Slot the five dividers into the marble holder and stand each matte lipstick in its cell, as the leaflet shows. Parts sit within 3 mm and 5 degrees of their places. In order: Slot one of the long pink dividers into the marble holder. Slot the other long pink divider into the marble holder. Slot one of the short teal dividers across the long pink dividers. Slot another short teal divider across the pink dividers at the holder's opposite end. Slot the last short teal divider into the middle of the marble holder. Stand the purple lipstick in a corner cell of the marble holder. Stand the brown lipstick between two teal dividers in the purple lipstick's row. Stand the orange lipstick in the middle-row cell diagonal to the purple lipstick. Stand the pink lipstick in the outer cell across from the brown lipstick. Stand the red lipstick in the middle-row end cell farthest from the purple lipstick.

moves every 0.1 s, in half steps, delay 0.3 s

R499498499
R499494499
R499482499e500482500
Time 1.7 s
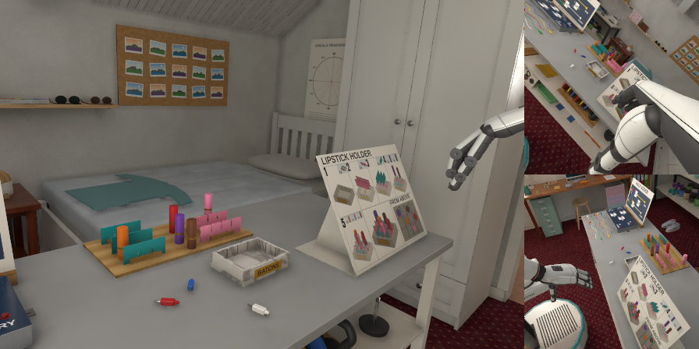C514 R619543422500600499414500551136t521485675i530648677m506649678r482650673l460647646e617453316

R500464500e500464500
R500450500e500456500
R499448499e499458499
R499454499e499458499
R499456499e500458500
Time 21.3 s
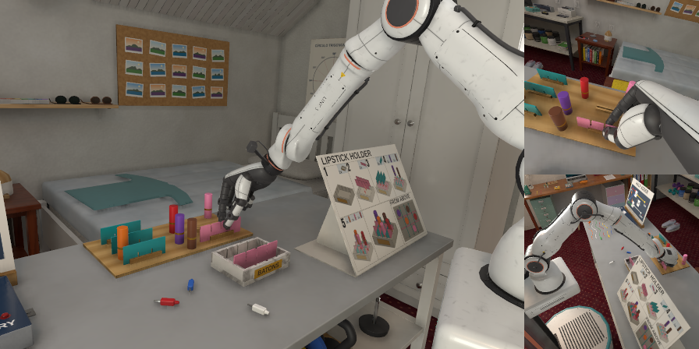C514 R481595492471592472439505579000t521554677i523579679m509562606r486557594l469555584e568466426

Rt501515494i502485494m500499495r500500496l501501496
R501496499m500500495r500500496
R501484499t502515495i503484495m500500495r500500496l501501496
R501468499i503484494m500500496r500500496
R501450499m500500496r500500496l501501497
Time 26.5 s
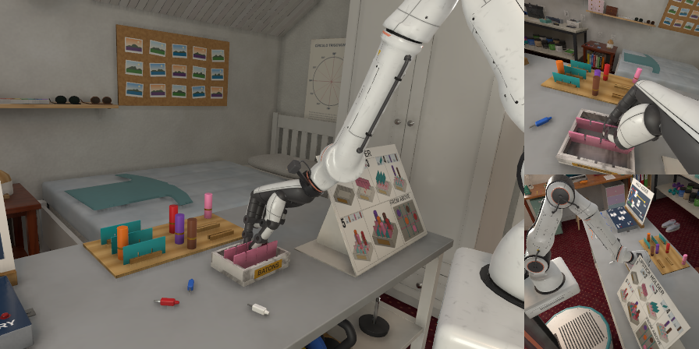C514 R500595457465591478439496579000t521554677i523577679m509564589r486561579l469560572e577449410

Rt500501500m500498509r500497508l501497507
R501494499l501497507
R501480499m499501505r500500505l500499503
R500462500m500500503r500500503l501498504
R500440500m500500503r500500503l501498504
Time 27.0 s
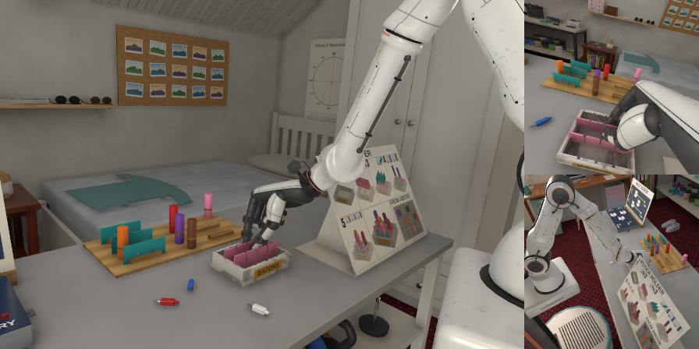C514 R500595457465591478439496579000t521552677i523581678m509563596r486559585l469557577e577449410

R492432509499500499500t500496500i499503500m500500503r500500503
R465440533m500500503r500500503l501500503
R436462558497498497500m500500503r500499502
R414482576496498496500
R409494585497500497500m500499502r500499501
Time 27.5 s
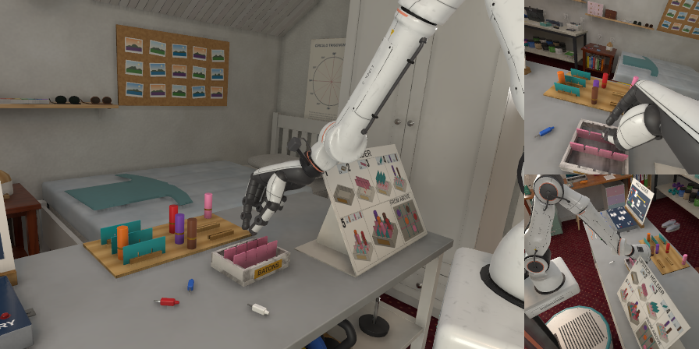C514 R499582459465591478439496580000t521551677i523582678m509563602r486559591l470555583e582444403

R409496582499500499500r500499501
R412496579499500499500
R410494578499502499500
R406494574499502499500
R392494556500502500500
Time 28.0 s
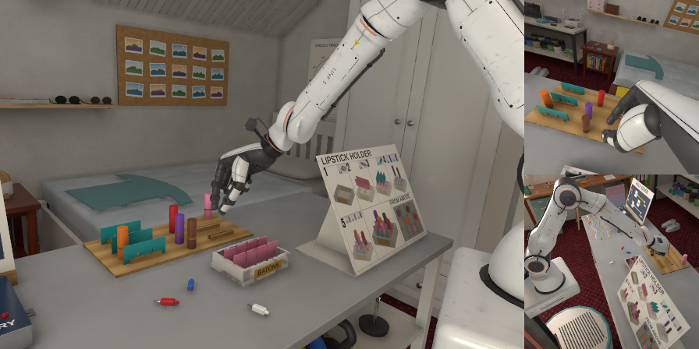C514 R476579479469591474438502578003t521549677i522584678m509562605r486558593l470555584e572453412

R380498528500502500500
R374498493
R375498459501502501500
R390496440
R402496438
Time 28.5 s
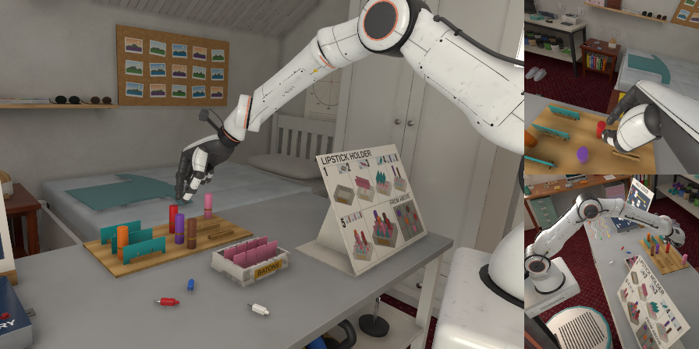C514 R448579493472592471438506578003t521549677i522584678m509562605r486557594l470555584e557472423

R431504454
R463514472
R487512488500500503500
hold
hold
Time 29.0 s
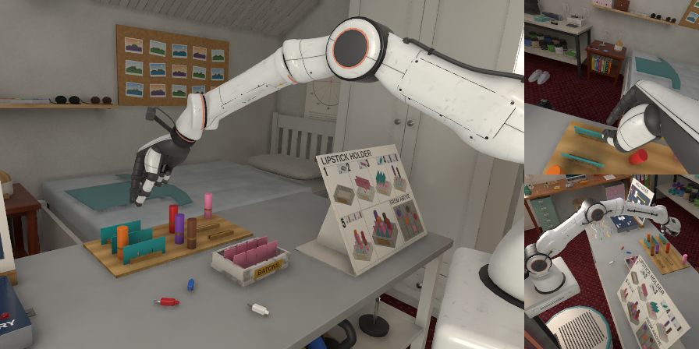C514 R423579481472592472439506579003t521549677i522584678m509562605r486557594l470555584e544485418

hold
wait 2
R503500500
hold
hold
R503498500
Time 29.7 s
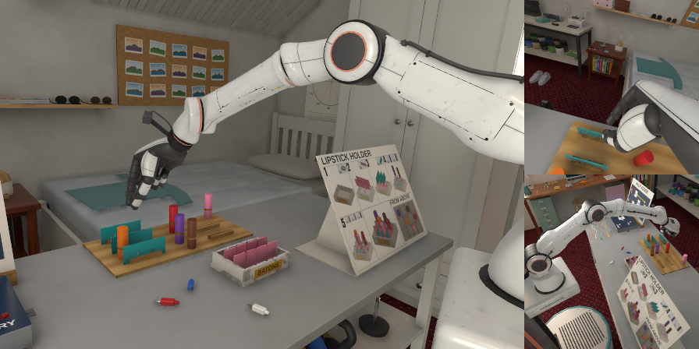C514 R422581480471592472438505579003t521549677i522584678m509562605r486557594l470555584e543486418

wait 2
R501508501
R501522501
R504538501
R504546498500500500500
R504542498
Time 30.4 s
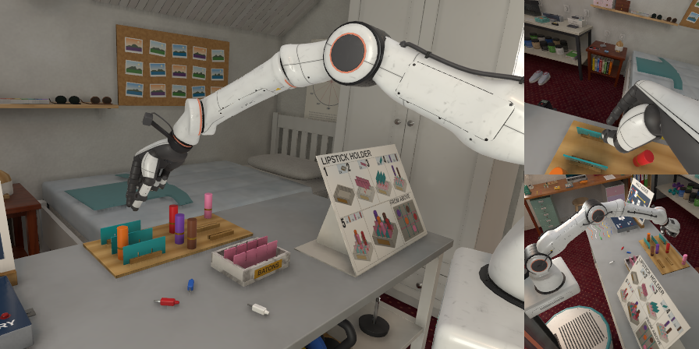C514 R422582480472592472438505579003t521549677i522584678m509562605r486557594l470555584e543487418

R503534500t500503500i500496500
R501524501t500505500i501494500
R503522500i501494500
R501510499t500505500i501493500
R501500499t500504500
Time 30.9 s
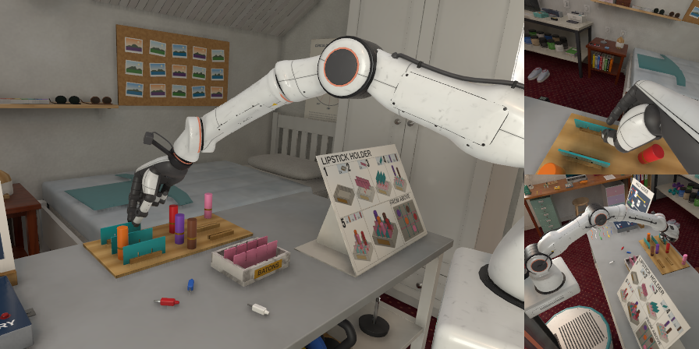C514 R422593480472592471438505578001t521550677i522582679m509562605r486557594l470555584e541492419

Rt500504500
Rt500503499i501494498
Rt501508497i502489496m500500497r500500497l500501498
Rt501514495i502484494m500499495r500500496l501500496
R503496500t502515494i503484494r500500496l501501496
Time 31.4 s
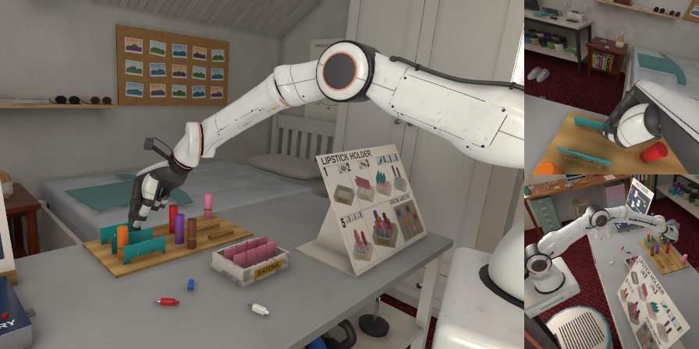C514 R422596480472592472438505579000t521555677i523576679m509562605r486557594l470555584e541494420

R503482500m500500495r500500496l501501496
R501464499m500500495r500500496l501501496
R501442499r500500496
R504428498500498500500m500500496r500501496l500501497
R515410498500492500500t501514496m500500496r499501496l500501497
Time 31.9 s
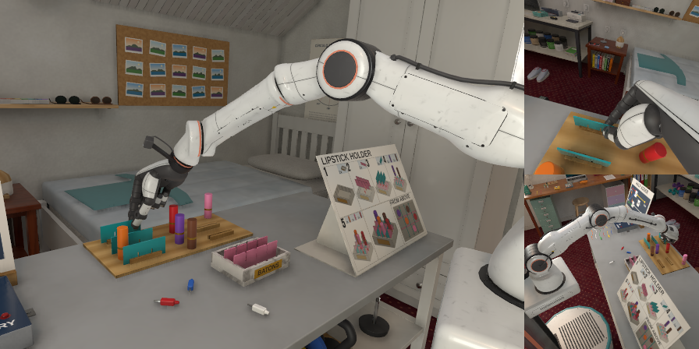C514 R422594480472592472438505579000t522556676i524574678m509562599r486557588l470556579e541493420

R529408494500484500500
R548434492500472500500m500501496r499501496l500501497
R563470490501462501500
R572492487501458501500
R579494485500454503500m500502498r500502499l500501499
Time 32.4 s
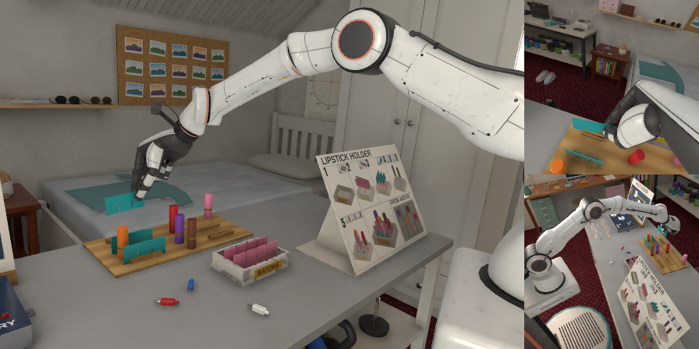C514 R426573479473592470432504574000t522556676i525574679m509562593r486558583l470558575e546481418

R587496482500448503500
R595498481500444503500
R601498478500438503500
R605500477499436501500
R605500477499436501500
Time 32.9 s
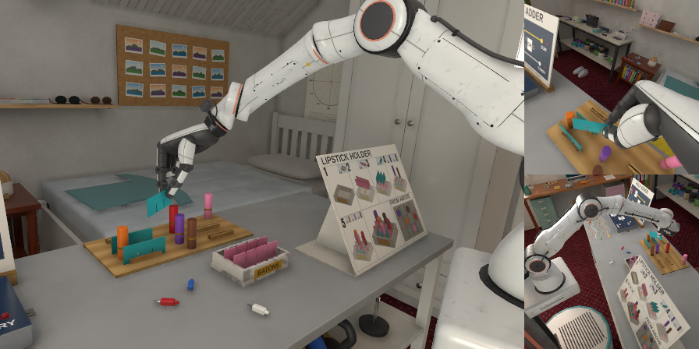C514 R447571475485592465408501540000t522556676i525574679m509564589r486560580l469559572e555473421

R609500475499436501500
R608500474499436501500
R608500474499434501500
R605500474499436499500
R591514477499444499500
